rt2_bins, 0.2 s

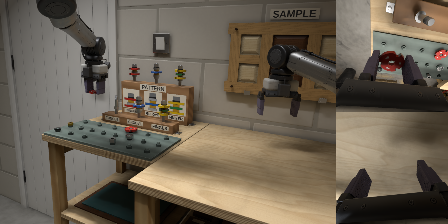R 250 -99 129, 0 0 -100, 0 -100 0, 94. L 430 563 141, 0 0 -100, -40 -92 0, 48. Base. Camera -631 189 325, 97 7 -24, 8 -100 3

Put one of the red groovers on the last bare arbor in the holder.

0 128 128 128 128 128 128 0 143 105 144 128 128 128 149 128 128 128
